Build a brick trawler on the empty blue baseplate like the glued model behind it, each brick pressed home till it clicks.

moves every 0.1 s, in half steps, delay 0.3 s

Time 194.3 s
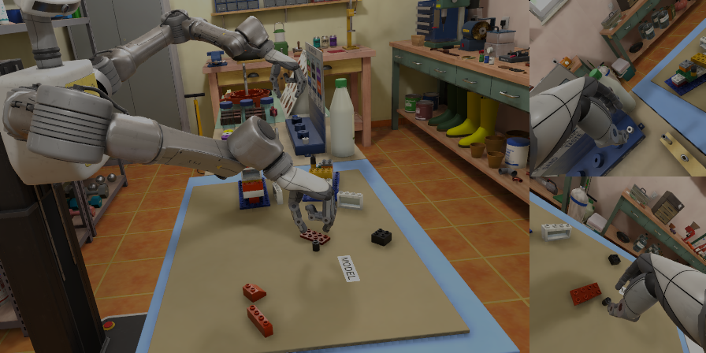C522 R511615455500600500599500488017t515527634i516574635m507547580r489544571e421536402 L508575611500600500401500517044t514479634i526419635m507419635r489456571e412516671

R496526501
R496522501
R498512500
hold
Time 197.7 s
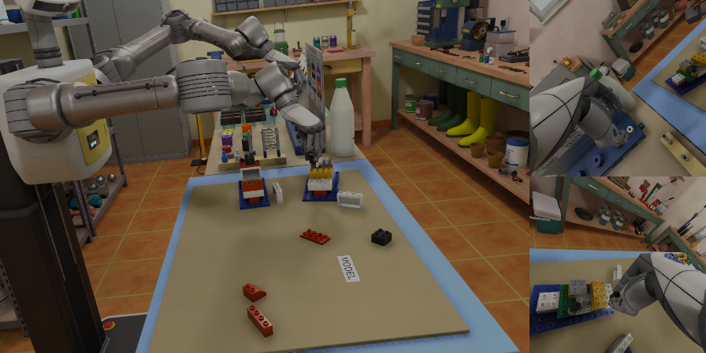C522 R518602530500600500567500426003t516537634i517564635m507549567r489546560e460538470 L508575612500600500401500517044t514479634i526419635m507419635r489456571e412515671

R500510510t501513496
Rt501513496
Rt501513496
Rt501513496
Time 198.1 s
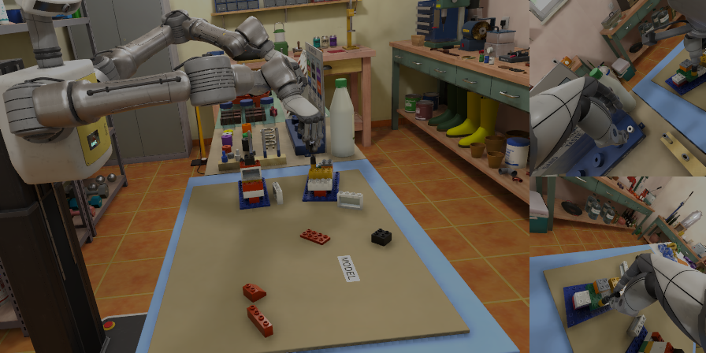C522 R519601545500600500557500418002t516538634i517564636m507549567r489546560e460539489 L508575612500600500401500517044t514479634i526419635m507419635r489456571e412516671

Rt501513496
Rt501513496
Rt501513496
Rt501513496
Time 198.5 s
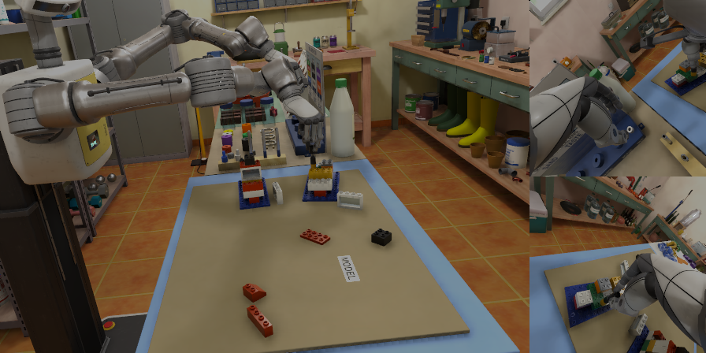C522 R519601546500600500556500417002t516538634i517564636m507549567r489546560e460540490 L508575612500600500401500517044t514479634i526419635m507419635r489456571e412515671

Rt501513496
Rt501513496
R495498497t501513496
Rt501513496
R497498496t501513496
Rt501513496
Rt501513496
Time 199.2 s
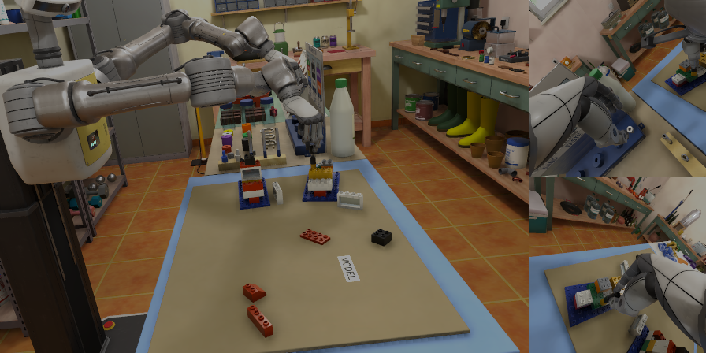C522 R519601546500600500556500417002t516538634i517564636m507549567r489546560e460540489 L508575612500600500401500517044t514479634i526419635m507419635r489456571e412516671

Rt501513496
R499502496t501513496
R501508494t501513496
R501510494t501513496
R499510496t501513496
R498508498t501513496
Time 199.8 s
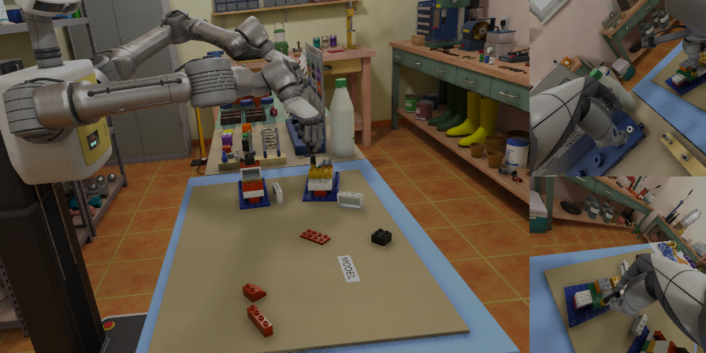C522 R519602545500600500556500417002t516538634i517564636m507549567r489546560e460540489 L508575612500600500401500517044t514479634i526419635m507419635r489456571e412516671

R498502498t501513496
Rt501513496
Rt501513496
Rt501513496
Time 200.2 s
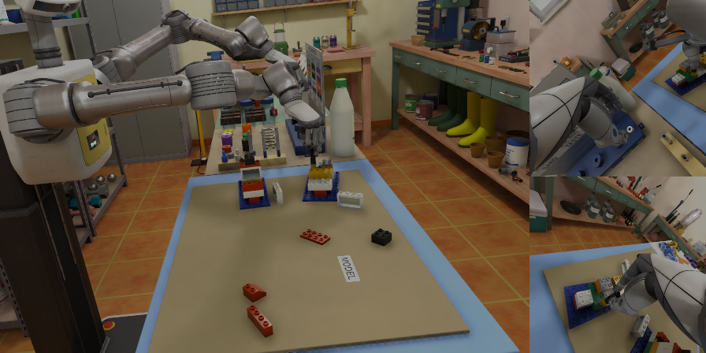C522 R520604545500600500556500417002t516538634i517564636m507549567r489546560e460542489 L508575612500600500401500517044t514479634i526419635m507419635r489456571e412515671

Rt501513496
Rt501513496
Rt501513496
Rt501513496
Rt501513496
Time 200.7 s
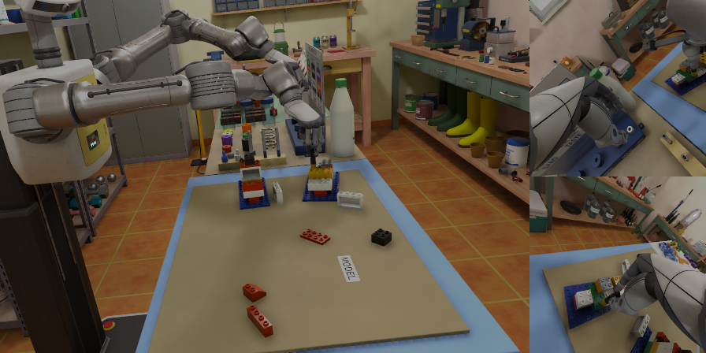C522 R520604545500600500556500417002t516538634i517564636m507549567r489546560e460542489 L508575612500600500401500517044t514479634i526419635m507419635r489456571e412516671

Rt501513496
R498504498t501513496
R498508498t501513496
R498510498t501513496
R498512498t501513496
R498508498t501513496
R498508498t501513496
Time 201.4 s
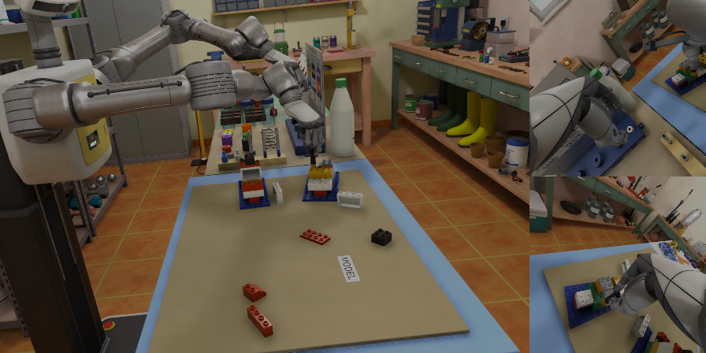C522 R520604545500600500556500417002t516538634i517564636m507549567r489546560e460542489 L508575612500600500401500517044t514479634i526419635m507419635r489456571e412516671

R498510498t501512496
Rt501512496
R497506496t501513496
R497502496t501513496
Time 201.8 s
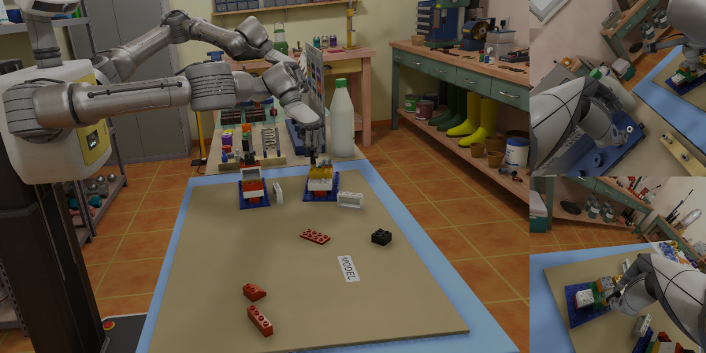C522 R520605545500600500556500417002t516538634i517564635m507549567r489546560e460542489 L508575612500600500401500517044t514479634i526419635m507419635r489456571e412516671

Rt501513496
R498502498t501513496
Rt501513496
Rt501513496
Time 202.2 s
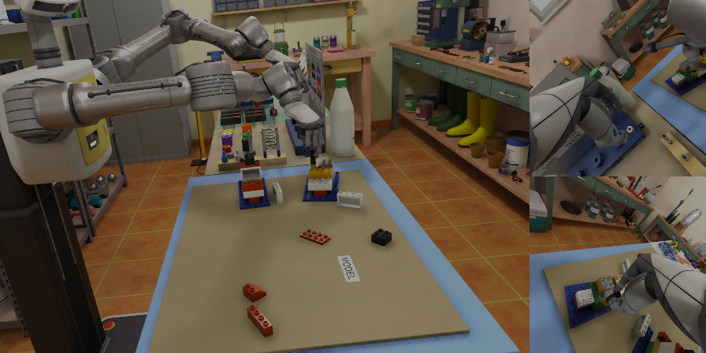C522 R520605545500600500556500417002t516537634i517564635m507549567r489546560e460542489 L508575612500600500401500517044t514479634i526419635m507419635r489456571e412516671

Rt501513496
Rt500507498i501493498
R497500496t500499500i500499500
Ri500501500
R498500498
Rt500500499i500501500
Rt500499500i500501500
Rt499495500i499505500m500500501r500500501
R497498496t498491500i499510499m500500502r500498505
R497488496t498489500i499512499m499499508r500497507
R497470496t498488500i500511500m499499505r500497507
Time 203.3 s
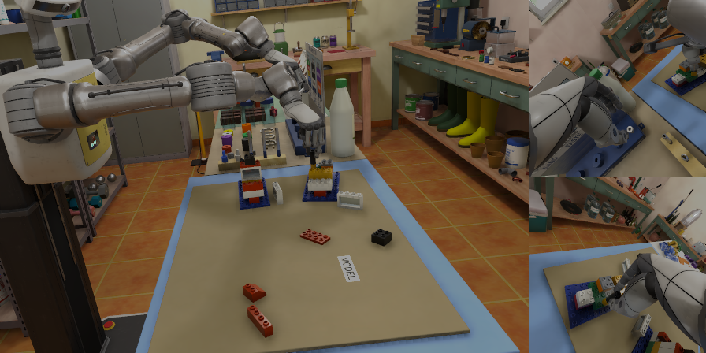C522 R520605545500600500556500417006t516535634i517566636m507549567r489546560e460542489 L508575612500600500401500517044t514479634i526419635m507419635r489456571e412516671

R492460479t498489500i500510500m500499508r500499506e500462488
R483464448t498489500i500510500m500500506r500500504e498444452
R476478419t498489500i500511500m500500505e499464423
R474496405500502500500t498489500i500511500r500500501e498490413
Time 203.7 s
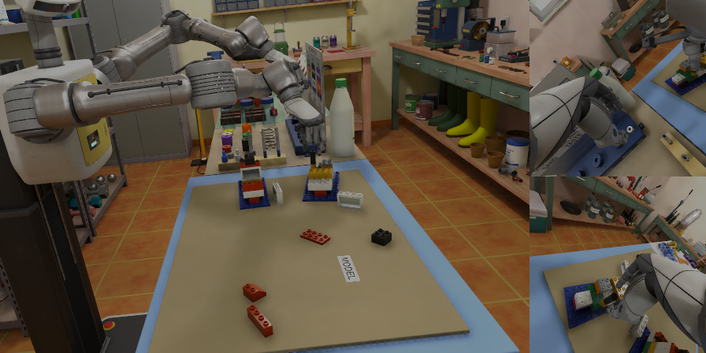C522 R520601544500600500556500417025t514522634i516580635m507547574r489543568e460541489 L508575612500600500401500517044t514479634i526419635m507419635r489456571e412516671

R473508401t498489500i500510500m500500501r500500501e493500410
R473512399500502502500t499494500e487500407
R473512397500504502500e483502410
R471512397e477500411
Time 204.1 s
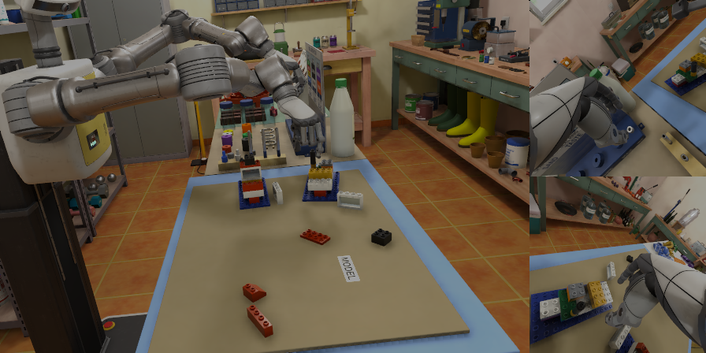C522 R515598527501600500556499417046t512508634i516594635m507547580r489543571e460532472 L508575612500600500401500517044t514479634i526419635m507419635r489456571e412515671

R471512397
R471514397500502502500
R473512399
R473512399498502500500e461500425
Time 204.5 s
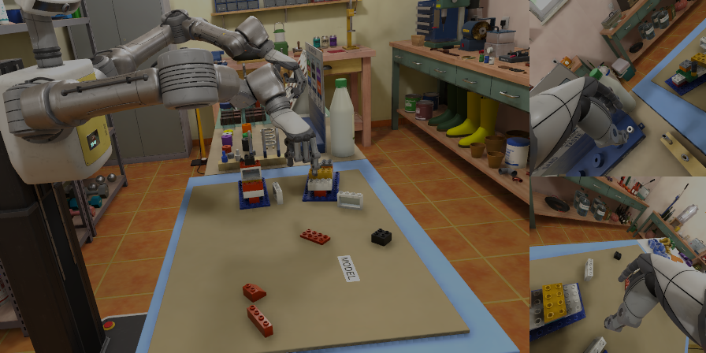C522 R509601505501600500555500416052t511504634i516598635m507547580r489543571e456532451 L508575612500600500401500517044t514479634i526419635m507419635r489456571e412515671

R473512399498502500500e455496424
R471512399500504500500e451500427
R471512399e448504430
R471512399e444500434
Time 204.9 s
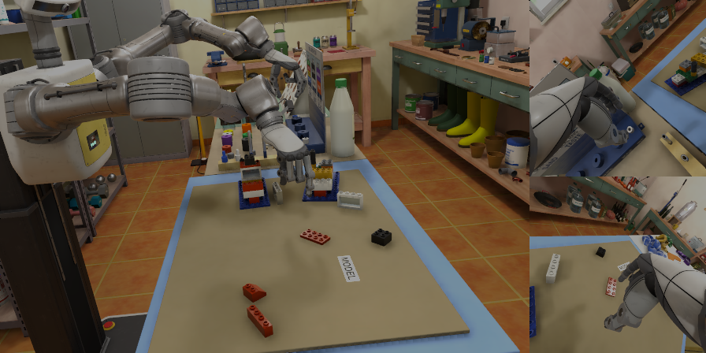C522 R503604483500600500554500416052t511504634i516598635m507547580r489543571e447532432 L508575612500600500401500517044t514479634i526419635m507419635r489456571e412516671

R471512399500502502500e441502437
R473512401e439512439
R473512401498502500500e436508442
R471512399e437498452
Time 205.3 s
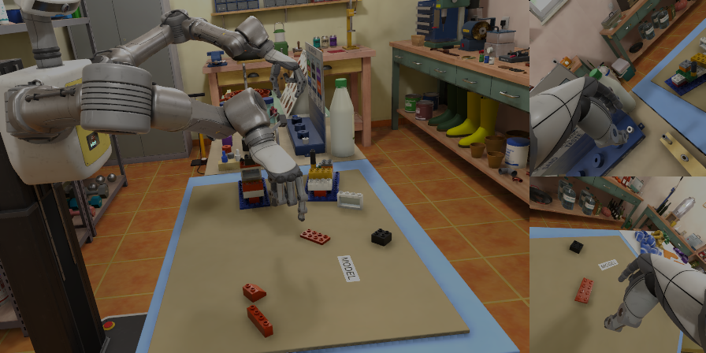C522 R497607461500600500552500415052t511504634i516598635m507547580r489543571e434531415 L508575612500600500401500517044t514479634i526419635m507419635r489456571e412516671

R471512399500502500500
R471510401
R471510401500502498500
R471510401
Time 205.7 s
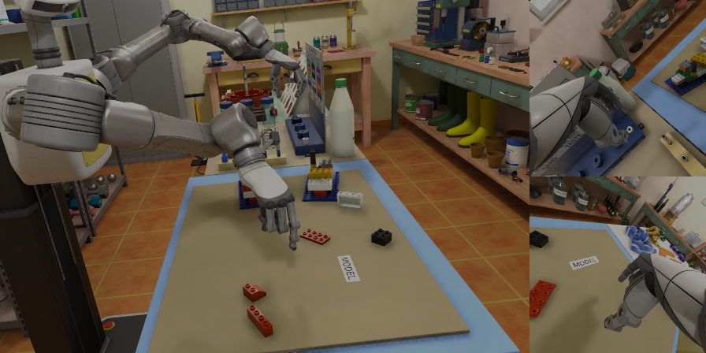C522 R492610441500600500551500414052t511504634i516598635m507547580r489543571e419532402 L508575611500600500401500517044t514479634i526419635m507419635r489456571e412516671

R474512403498504500500
R474512405
R476510417
R479506437
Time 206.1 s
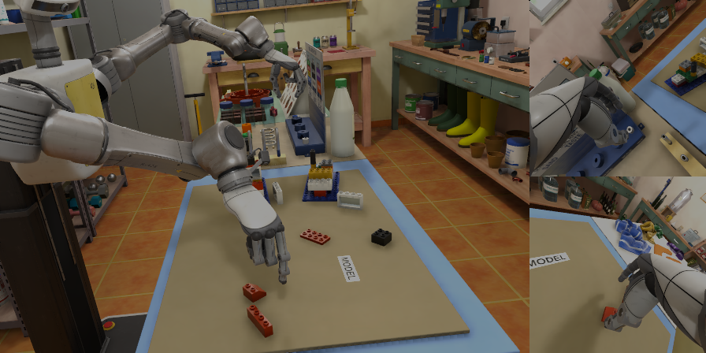C522 R486613419500600500550500414052t511504634i516598635m507547580r489543571e403530393 L508575611500600500401500517044t514479634i526419635m507419635r489456571e412515671

R487502462
R493498485
hold
R498498502
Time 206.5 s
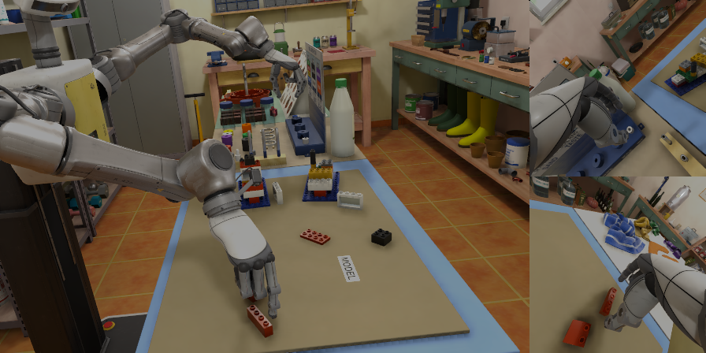C522 R481616399500600500549500413052t511504634i516598635m507547580r489543571e393529389 L508574611500600500401500517044t514479634i526419635m507419635r489456571e412515671

hold
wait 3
R499498504
R499498506
hold
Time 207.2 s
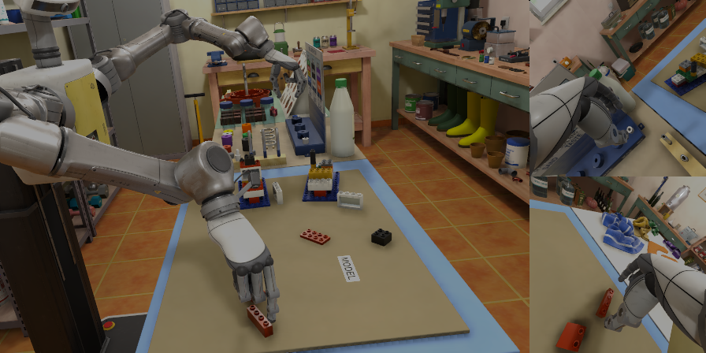C522 R481616398500600500549500413052t511504634i516598635m507547580r489543571e392529389 L508575611500600500401500517044t514479634i526419635m507419635r489456571e412515671

hold
hold
R498510500e509500503
R498524500500502500500e515504504
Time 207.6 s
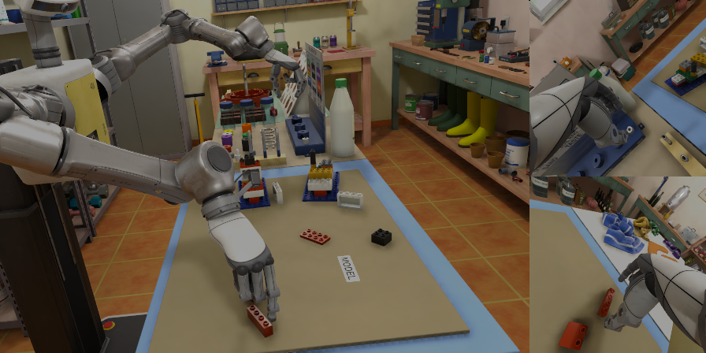C522 R481616399500600500549500413052t511504634i516598635m507547580r489543571e392529389 L508575611500600500401500517044t514479634i526419635m507419635r489456571e412515671

R498528502
R498528500
R496526501
R496520501
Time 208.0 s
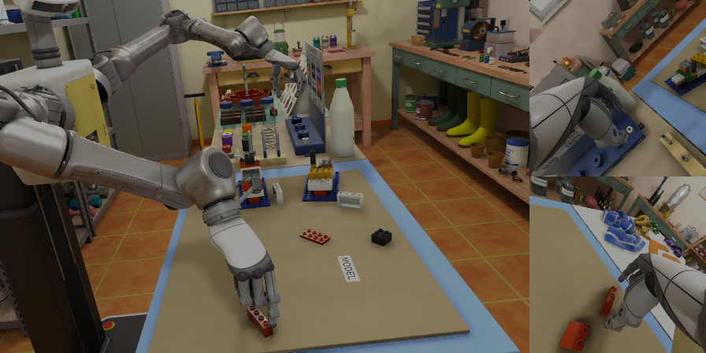C522 R481619399500600500548500412052t511504634i516598635m507547580r489543571e393529389 L508575611500600500401500517044t514479634i526419635m507419635r489456571e412516671

R498510500
R498502502
hold
hold
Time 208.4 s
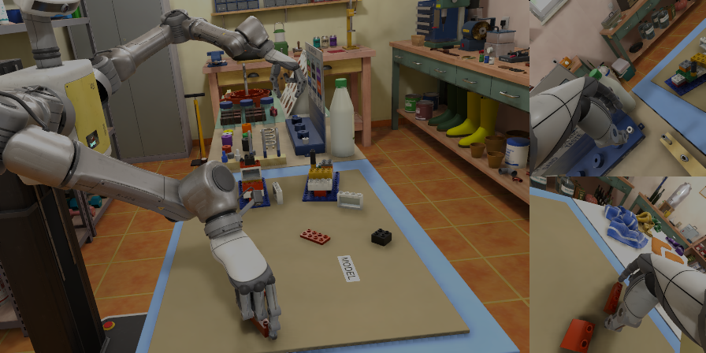C522 R481625399500600500548500412052t511504634i516598635m507547580r489543571e395532389 L508575611500600500401500517044t514479634i526419635m507419635r489456571e412516671

R498500500t500502500i500497500
Rt501505500i501493500
Rt501508500i500490500
Rt502510500i500490500
Rt502511500i500494500
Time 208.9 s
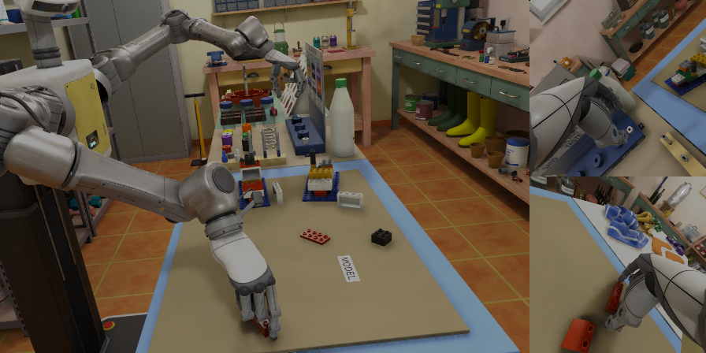C522 R481625399500600500548500412052t511504634i516597635m507547580r489543571e396532389 L508575611500600500401500517044t514479634i526419635m507419635r489456571e412516671

Rt499500500i500499500
Rt500507500i501490500m500500499r500500499
R498494502t500514499i501481498m500500496r500500497
R499476506t501522498i502477497
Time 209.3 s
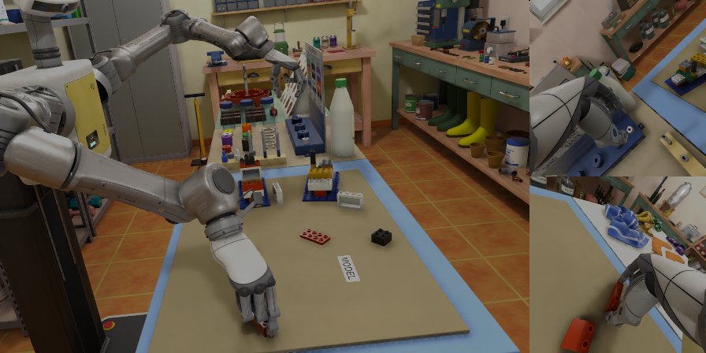C522 R481625399500600500548500412039t512513634i516589635m507547580r489543571e396532389 L508575611500600500401500517044t514479634i526419635m507419635r489456571e412516671

R502458514500498500500t501522497i502480497m500500497r500500497
R511454543500492500500t501524497i502479497m500500497r500500497
R522458571500486500500t501523497m500500497r500500497
R527470589500482500500t501522497m500500497r500500497
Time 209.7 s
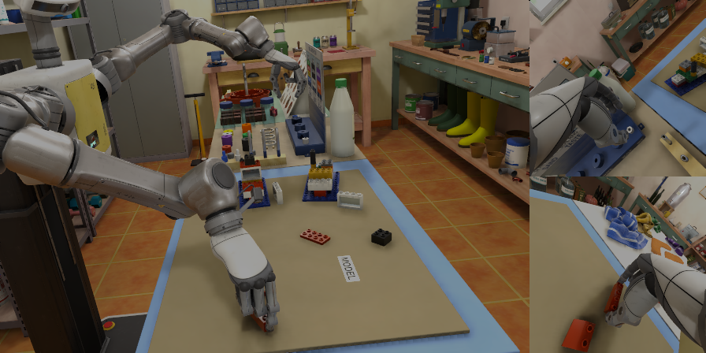C522 R481623399500600500548500412039t512512634i516586635m507547577r489543569e395531389 L508575611500600500401500517044t514479634i526419635m507419635r489456571e412516671

R530484594500478500500t501522497i502478496m500500497r500501497e550502520
R530490596500478500500t501522497m500500497r500501497
R529490601500480500500t501522497m500500497r500501497
R529492599502480500500t501522497m500500497r500501498
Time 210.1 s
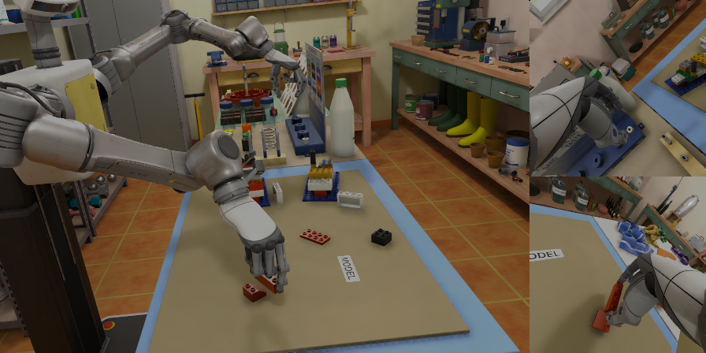C522 R485615413500600500556500417038t512512634i516586636m507547573r489543565e399531391 L508575611500600500401500517044t514479634i526419635m507419635r489456571e412516671

R531494598502480500500t501522497m500501498r500501498
R531492600500480500500t501522497m500501498r500501499
R531492600500478500500t501522497r500502499e564506542
R531492598502478498500t501522497e563502548
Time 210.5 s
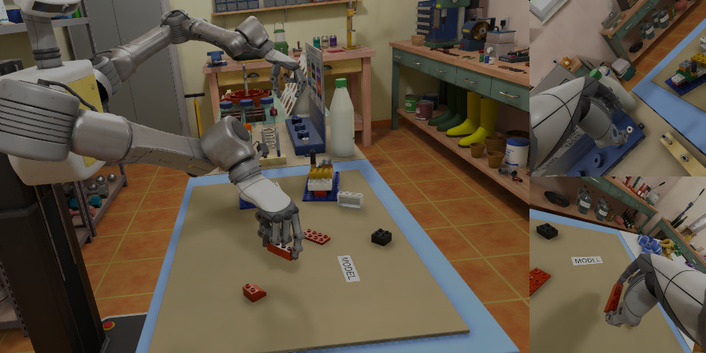C522 R493613437500600500570500429038t512512634i516586635m507547569r489545561e411532396 L508575611500600500401500517044t514479634i526419635m507419635r489456571e412516671

R529492599502480498500t501522497e561510549
R529492599500480500500t501522497e562514555
R529492599500480500500t501522497e561510559
R530492596502480500500t501523497
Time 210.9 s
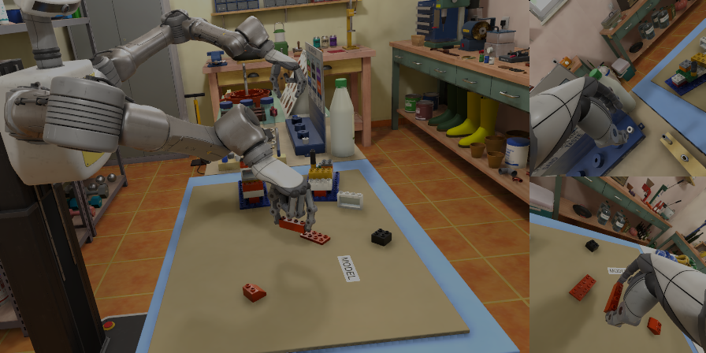C522 R501612459500600500581500441039t512512634i516586635m507548567r489547560e425534405 L508575612500600500401500517044t514479634i526419635m507419635r489456571e412516671

R531490598502478500500t501523497
R529492599500480498500t500522497
R528492597500480498500t500522497e548508567
R530492596502480500500t500523497e544504570
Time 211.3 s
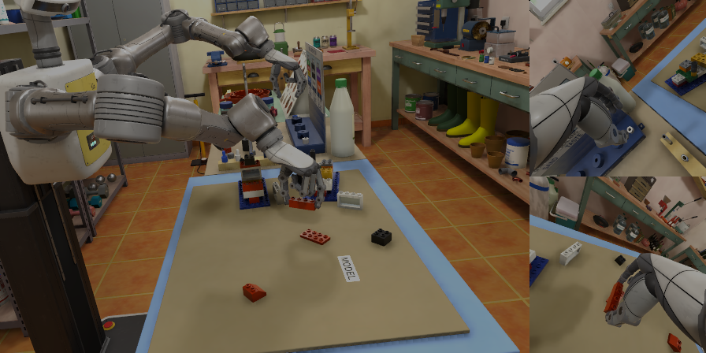C522 R507611478499600500588500452039t512512634i516586635m507548567r489547560e437536417 L508575612500600500401500517044t514479634i526419635m507419635r489456571e412515671

R530492596502480500500t500523497e540504570
R528494593502480498500t500523497e536508569
R525494587502480498500t500523497e532512568
R518502562502486498500t500523497e523514553
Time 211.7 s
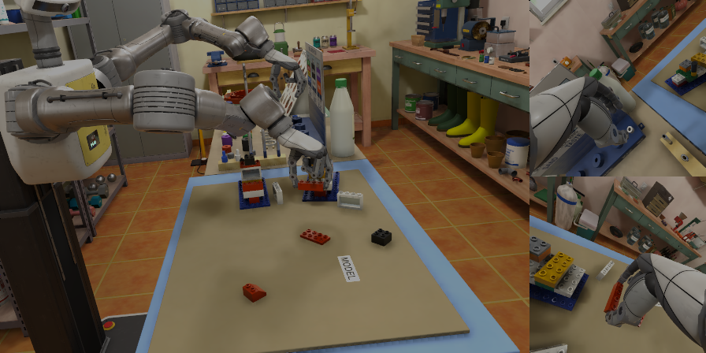C522 R515610503499600500595501469039t512512634i516586635m507548567r489547560e448537432 L508575612500600500401500517044t514479634i526419635m507419635r489456571e412515671

R510512537502492498500t500523497
R505508515t500523497
Rt500523497
R497498496t500523497
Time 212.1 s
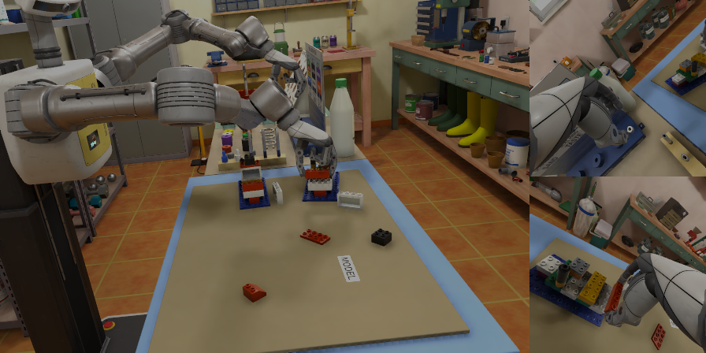C522 R520610520500600500598500481039t512512634i516586635m507548567r489547560e454539445 L508575612500600500401500517044t514479634i526419635m507419635r489456571e412515671

Rt500523497
Rt500523497
Rt500523497
Rt500523497
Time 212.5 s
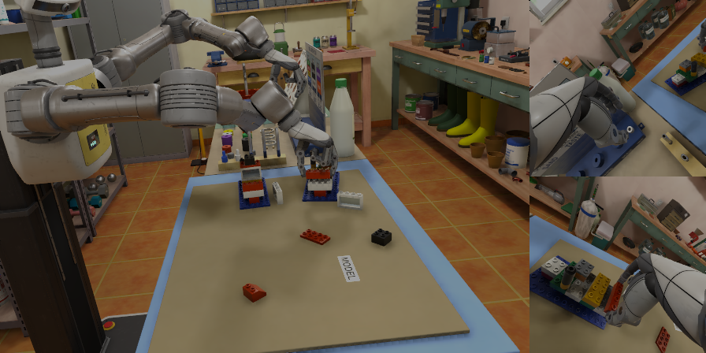C522 R521611521500600500598500481039t512512634i516586635m507548567r489547560e455540447 L508575612500600500401500517044t514479634i526419635m507419635r489456571e412515671

Rt500523497
Rt500523497
Rt500523497
R497498496t500523497
R497498494t500523497
Rt500523497
Rt500523497
Rt500523497
Rt500523497
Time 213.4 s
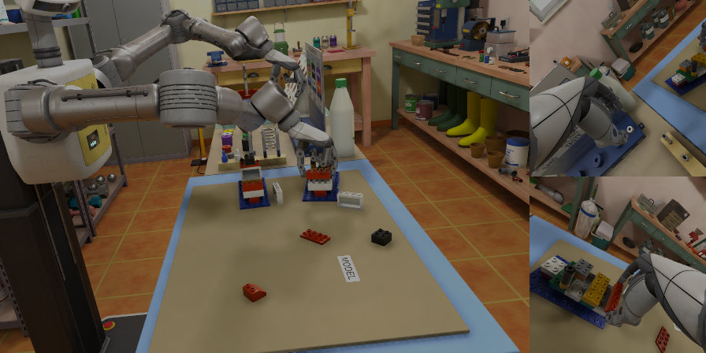C522 R521611521500600500598500481039t512512634i516586635m507548567r489547560e455540447 L508575612500600500401500517044t514479634i526419635m507419635r489456571e412515671

R500502498t500523497
R501506496t500523497
R501510496t500523497
R500510498t500523497
R500508498t500523497
Rt500523497
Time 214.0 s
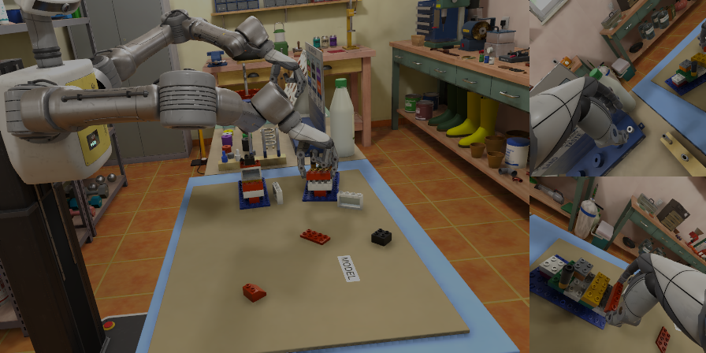C522 R521612520500600500598500481039t512512634i516586635m507548567r489547560e455540447 L508575612500600500401500517044t514479634i526419635m507419635r489456571e412515671

Rt500522497
Rt500523497
Rt500522497
R498500498t500522497
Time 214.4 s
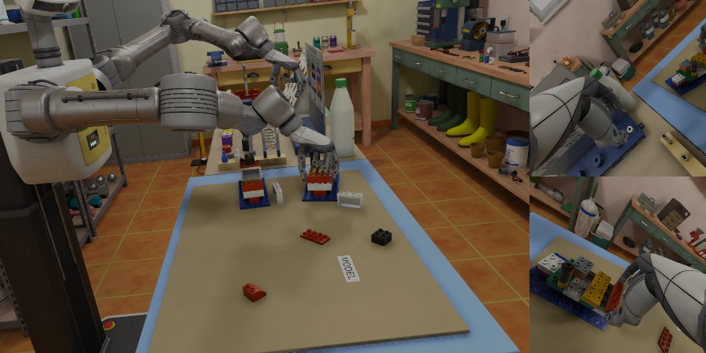C522 R521613520500600500598500481039t512512634i516586635m507548567r489547560e455542447 L508575612500600500401500517044t514479634i526419635m507419635r489456571e412515671

Rt500523497
R498502498t500523497
R498508498t500523497
R498514498t500523497
R498518498t500522497
R498520498t500522497
R498518498t500523497
Rt500523497
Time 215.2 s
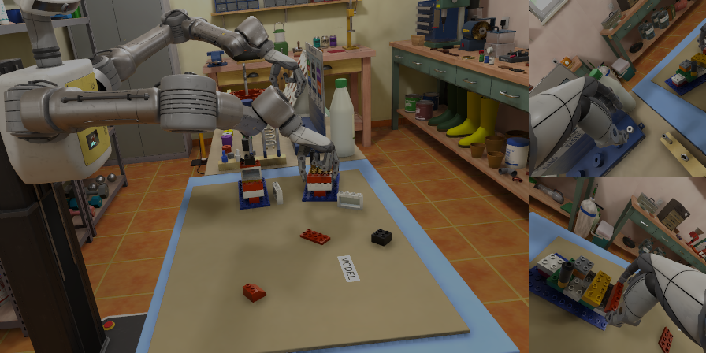C522 R522614520501600500598499481039t512512634i516586635m507548567r489547560e455542447 L507574612500600500401500517044t514479634i526419635m507419635r489456571e412515671

Rt500523497i503480497
R498514498t500523497
R498506498t500523497
R498504498t499523497
R498504498t499523497
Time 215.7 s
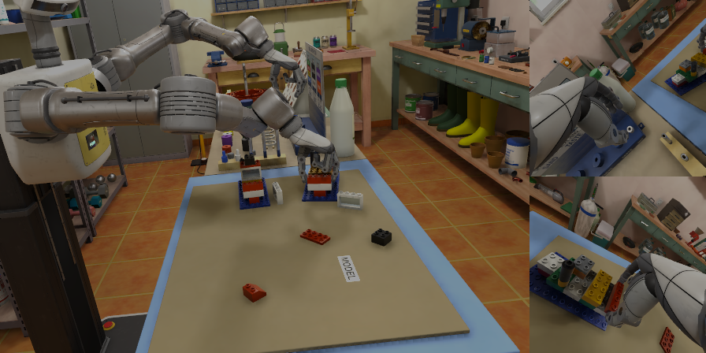C522 R522615520501600500598499481039t512512634i516585635m507548567r489547560e455543447 L507575612500600500401500517044t514479634i526419635m507419635r489456571e412515671

R496504499500500500500t500523497
Rt500523497
Rt500523497
R498504498t500513499i501488499
R498502498t500501500i500499500
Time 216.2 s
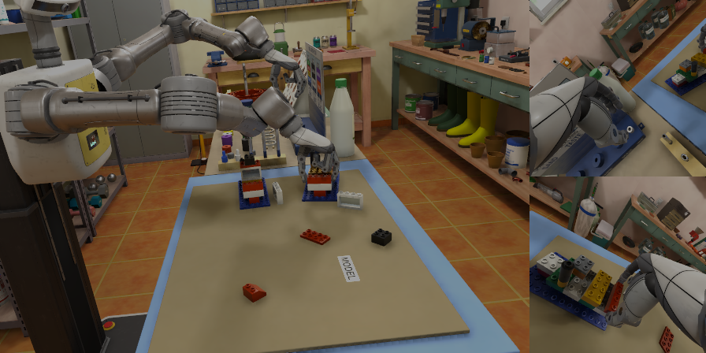C522 R522614520500600500598500480039t512512634i517586635m507548567r489547560e455543447 L508575612500600500401500517044t514479634i526419635m507419635r489456571e412515671

R498500498t500499500i500501500
hold
Rt500499500i500501500
hold
Rt499496500i500504500
Rt499494500i500509500m500499506r500498505
R498490498i500508500r500497507
R498470498t500498500i500504500m500501508r500497507e501478506
R490458500500488500500t500501500m500500507r500499506
R476458502500460500500
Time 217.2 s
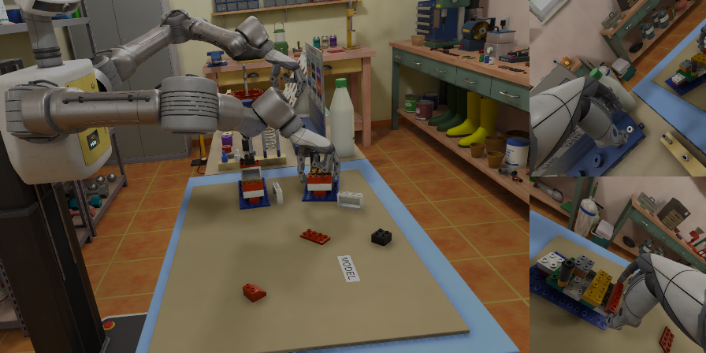C522 R522615520500600500598500481047t511506634i516592635m507548569r489546561e455543447 L508575612500600500401500517044t514479634i526419635m507419635r489456571e412515671

R466470502500436500500m500499503r500500503
R460484501500424500500m500500502
R456496501500420500500m500500501e474484452
R454500502500418502500
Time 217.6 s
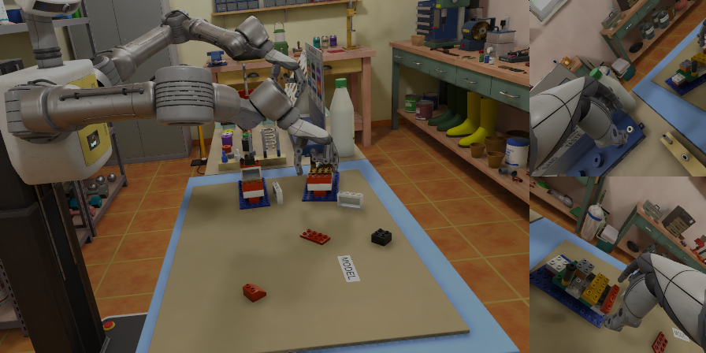C522 R519608521500600500600500494051t511505634i516596635m507547578r489544570e453537443 L508575612500600500401500517044t514479634i526419635m507419635r489456571e412516671

R452500504502416502500
R452504504502416500500
R454510504502418500500
R460512503500422502500
